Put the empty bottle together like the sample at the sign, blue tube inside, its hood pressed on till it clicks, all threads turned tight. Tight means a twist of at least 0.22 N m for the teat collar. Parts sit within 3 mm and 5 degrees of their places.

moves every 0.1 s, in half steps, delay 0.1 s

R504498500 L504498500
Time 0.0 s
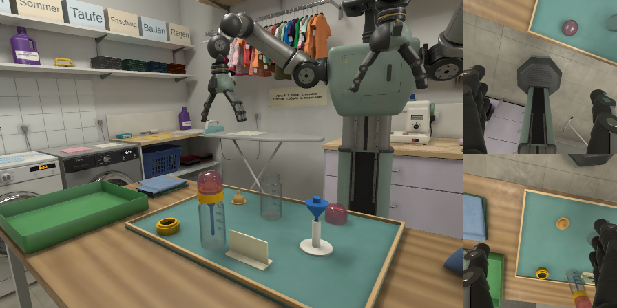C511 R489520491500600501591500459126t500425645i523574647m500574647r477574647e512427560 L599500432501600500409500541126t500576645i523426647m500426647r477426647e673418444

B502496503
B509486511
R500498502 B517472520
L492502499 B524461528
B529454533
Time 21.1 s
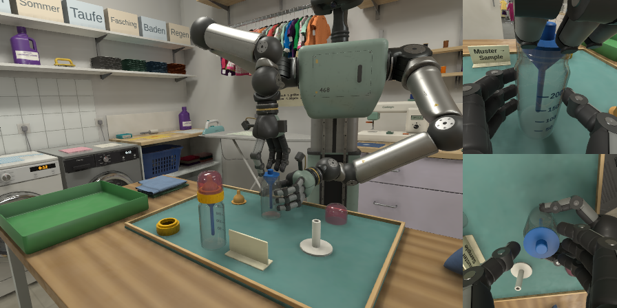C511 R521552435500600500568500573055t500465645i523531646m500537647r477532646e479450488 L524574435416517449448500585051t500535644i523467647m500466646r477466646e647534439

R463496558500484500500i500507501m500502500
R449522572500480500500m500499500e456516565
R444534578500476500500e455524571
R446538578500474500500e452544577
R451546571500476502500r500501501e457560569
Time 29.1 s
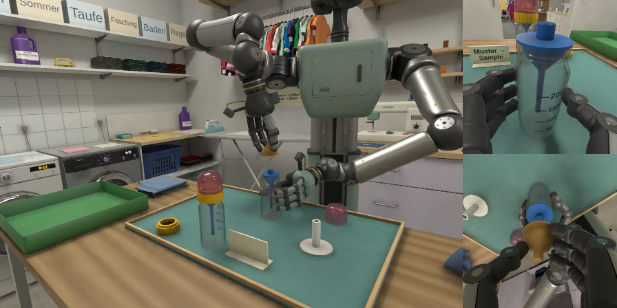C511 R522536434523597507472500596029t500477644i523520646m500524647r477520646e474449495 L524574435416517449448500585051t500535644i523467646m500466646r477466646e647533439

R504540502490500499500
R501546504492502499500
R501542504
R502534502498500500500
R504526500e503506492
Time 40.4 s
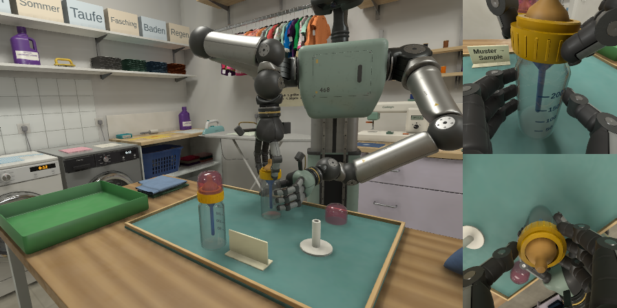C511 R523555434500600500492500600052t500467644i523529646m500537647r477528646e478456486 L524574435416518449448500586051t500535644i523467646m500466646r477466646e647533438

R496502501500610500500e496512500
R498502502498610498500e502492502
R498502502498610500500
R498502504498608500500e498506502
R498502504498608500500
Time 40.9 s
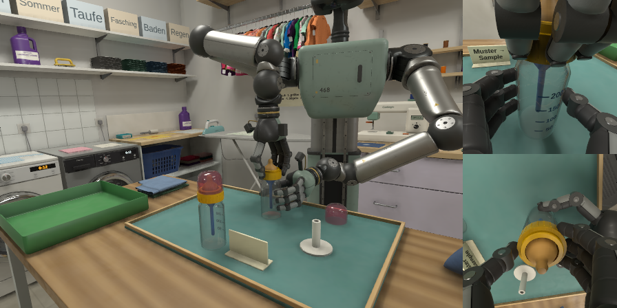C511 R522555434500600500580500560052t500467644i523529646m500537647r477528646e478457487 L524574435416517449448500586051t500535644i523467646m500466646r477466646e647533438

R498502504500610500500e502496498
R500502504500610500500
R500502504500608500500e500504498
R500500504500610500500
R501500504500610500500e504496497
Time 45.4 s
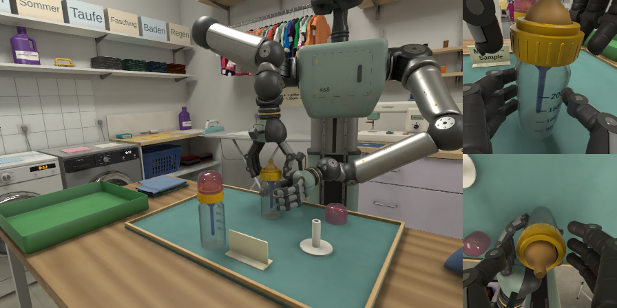C511 R523555435500600500409500542069t500456645i523543647m500543646r477542646e481450486 L524574435416517449448500586051t500535644i523467646m500466646r477466646e647534439

R501498504500390502500
R501498504500392502500
R502498502500400502500 Lt500470492i500517496m500519495r500516497
R502498502500436500500
hold
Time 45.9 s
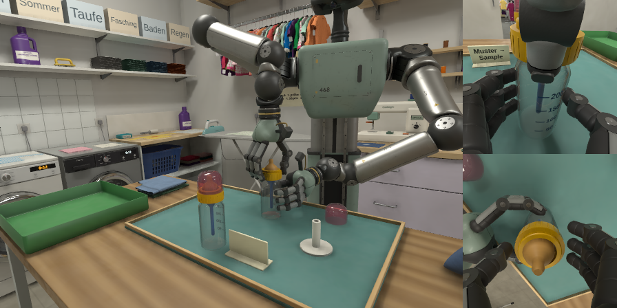C511 R523555435499600500416499446069t500456645i523543647m500543646r477542646e481448486 L524574435416517449448500586051t500535644i523467646m500466646r477466646e647534439

hold
hold
Rt500503500i500496500m500496500r500496500
Rt500507500i500493500m500493500r500493500
Rt500510500i500490500m500490500r500490500
Rt500512500i500489500m500489500r500489500
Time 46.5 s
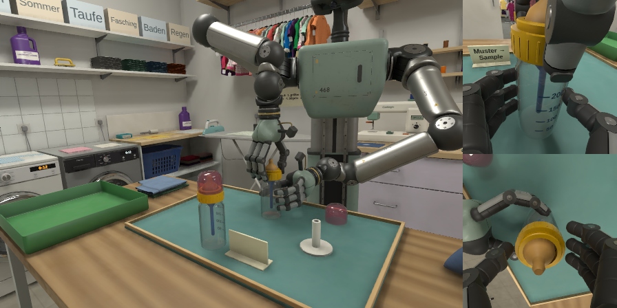C511 R523555435500600500422500438064t500458645i523540647m500540646r477539646e481448486 L524574435416517449448500586051t500535645i523467646m500466646r477466646e647534439

Rt500512500i500489500m500497500r500490500
Rt500503499i500501500r500501500
Rt500506498i500501499m500494499r500501500
Rt500510498i500499499m500491499r500500499
R502498500500524500500t500510498
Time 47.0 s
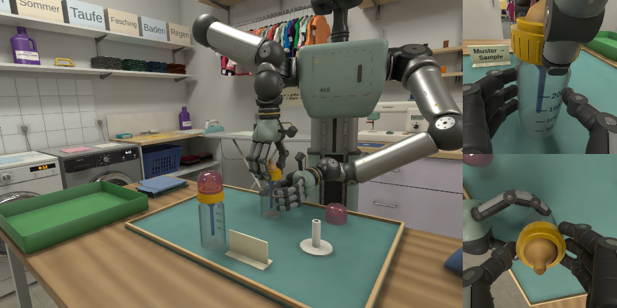C511 R523555435500600500422500438056t500464645i523532647m500537647r477531646e481448486 L524574435416517449448500586051t500535645i523467646m500466646r477466646e647533439

R504498500500566500500t500512498i500495500m500488499r500495500
R504498500500598500500i500495499m500488498r500496500e496512498
R504498500500608500500t500512498m500487498
R504498500500608498500
R502498500500610498500
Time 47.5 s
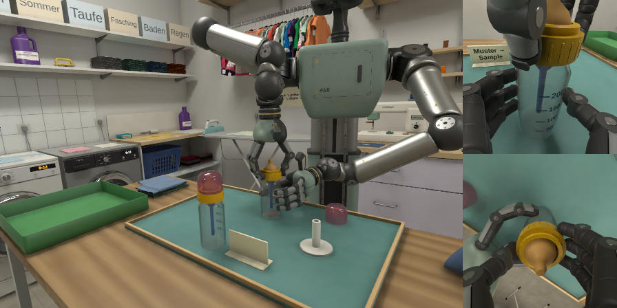C511 R523556435499600500400499495054t500465645i523530646m500537647r477529646e480451486 L524574435416518449448500586051t500535645i523467646m500466646r477466646e647534438

R502498500500608500500e496512498
R502498502500608500500
R502498500500606498500
R502498500500608498500
R502498502500610500500e499512496
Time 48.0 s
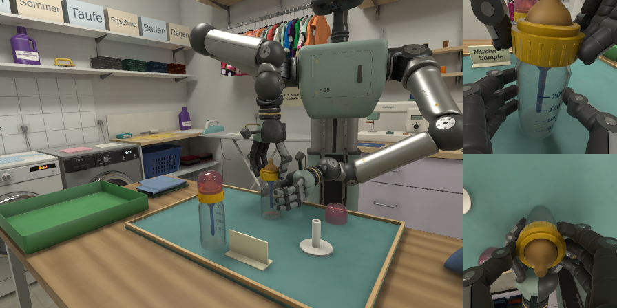C511 R523556435500600500444500583054t500465645i523530646m500537647r477529646e478455486 L524574435416517449448500586051t500535645i523467646m500466646r477466646e647534438

R502498502500608500500
R502498502500610498500
R500498502500608498500e502496500
R500498502500608500500e506488497
R502496502500608500500
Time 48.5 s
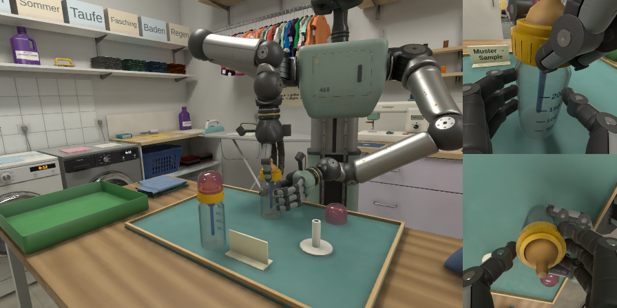C511 R523556435500600500541500591054t500465645i523530646m500537647r477529646e477458487 L524574435416517449448500586051t500535645i523467646m500466646r477466646e647533439

R502498502500608498500e496514500
R502498502500610498500e502498498
R502498502500608498500e504490499
R504496502500610498500
R501496504500608498500
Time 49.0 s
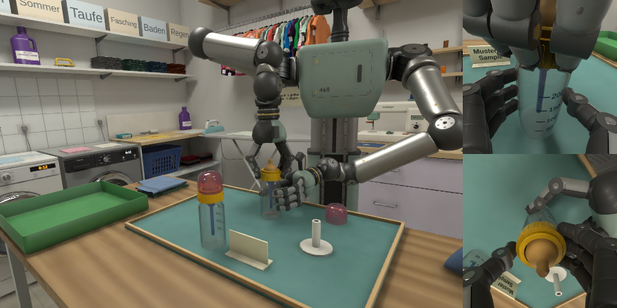C511 R522556435500600499599500513054t500465645i523530646m500537647r477529646e477457487 L524574435416517449448500586051t500535645i523467646m500466646r477466646e647533439

R501498504500608498500e506494497
R502498502502610500500
R504496502502608500500e502498496
R504498502500608498500
R504496502498610498500e502494500
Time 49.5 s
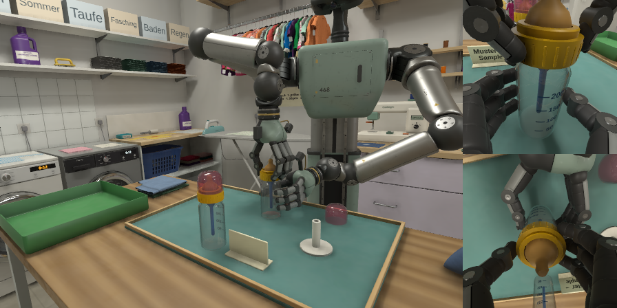C511 R522556435499600500564500423054t500465645i523530646m500537647r477529646e477458487 L524574435416517449449500586051t500535645i523467646m500466646r477466646e647533438

R504498502500612498500e504488499
R504496502500608498500
R504498500500586500500
R502498502500544500500i500500501r500494499
Ri500499500
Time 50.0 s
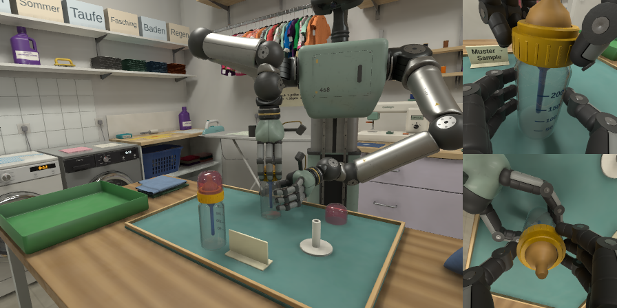C511 R523556435500600499476499403054t500465645i523527645m500537647r477531646e477458487 L524574435415518450449500586053t500536645i523466646m500465646r477466647e647533438

R502498502500504500500
hold
Rt500506499i500499500m500494499r500497499
R502498502500506500500t500501500i500501500m500500501r500501500
Rt500499500m500501500
R500498502500506502500r500501500
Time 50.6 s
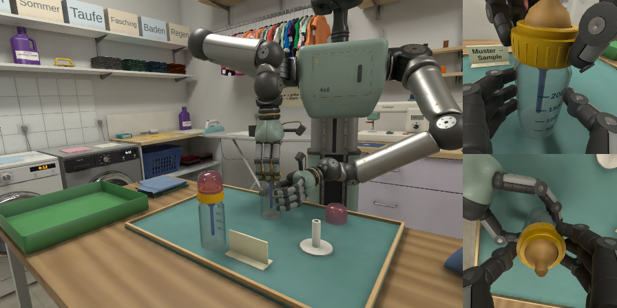C511 R523556435500600499470499405055t500465645i523528646m500537647r477531646e477458487 L524574435415518450449500586053t500536645i523466646m500465646r477466647e647533438

R500498502500508502500t500499500i500502500m500501500r500501500
Rt500499500i500502500m500501500 Lt500468490i500517496m500519495
R502490502500504500500t500495500i500506500m500505500r500505500
R502474502500500500500t500490500i500515501m500508500r500510500
R508454501500488500500t500490500i500519500m500509500r500512500e508472503
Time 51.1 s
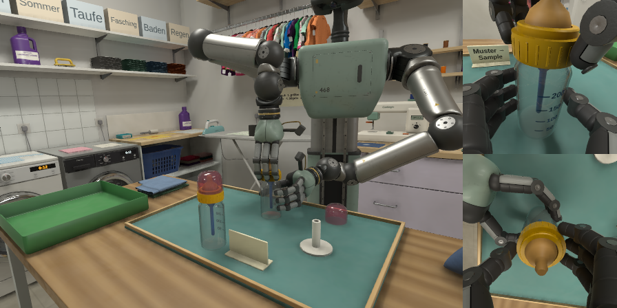C511 R523555435499600499466499406060t500462645i523531646m500540647r477533646e477458487 L524574435416518449448500586053t500536645i523466646m500465646r477466647e647533438

R516436498500470500500t500493500i500511500m500505500e518446502
R531432494500450500500t500497500i500503500e531438494
R552438488500434500500m500499499e543444481
R568456484500426502500m500498499
R575476479500422502500m500498500
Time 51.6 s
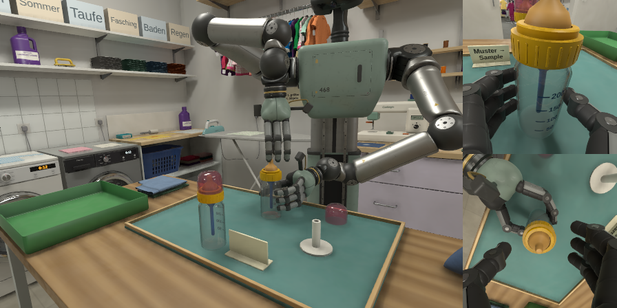C511 R529541434500600499499499400075t500454645i523546646m500547647r477544647e482446487 L524574435416517449448500586053t500536645i523466646m500465646r477466647e647534439

R577492479500422500500m500499500
R577500481500424500500
R579506482500424502500e564488452
R581514480500422502500e570490452
R577532479500428500500e563514449
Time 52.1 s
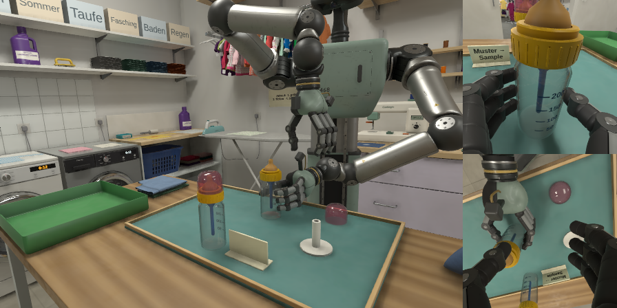C511 R549538428500600500567500425074t500454645i523545647m500545647r477545646e497441475 L524574435416518449448500586053t500536645i523466646m500465646r477466647e647534439

R573560481500436500500
R556582485498456500500
R533596492498478500500
R512592498
R502580502
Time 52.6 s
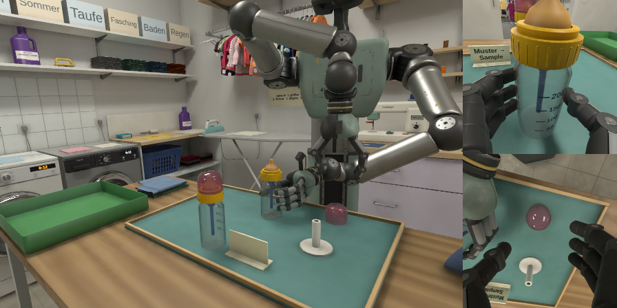C511 R565556423499600500594501465074t500454645i523545647m500545646r477545646e511450462 L524574435416517449448500586053t500536645i523466646m500465646r477466647e647533439

R500556502
R500524502
R502504502
hold
hold
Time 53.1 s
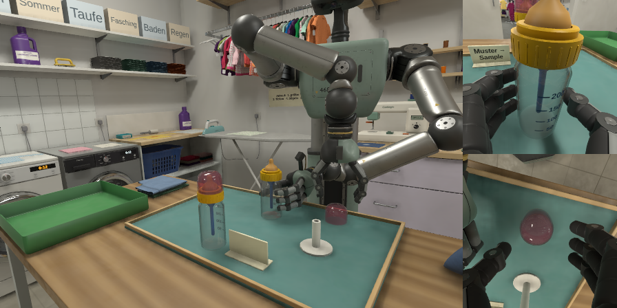C511 R566569423500600499594500465074t500454645i523545647m500545646r477545646e512458459 L524574435416517449448500586053t500536645i523466646m500465646r477466647e647533439

hold
hold
R498498502e504494500
hold
hold
hold
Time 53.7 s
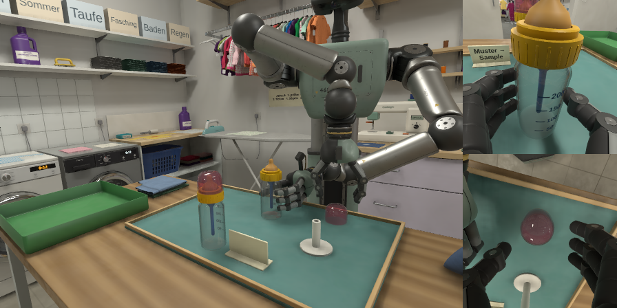C511 R565569423500600499594500465074t500454645i523545647m500545646r477545646e513457459 L524574435416517449448500586053t500536645i523466646m500465646r477466647e647534439

R498516504
R495534507502500500500t500503500i500498500m500498500r500498500
R495542507t500501500i500499500m500499500r500499500
R497538506
R500534504
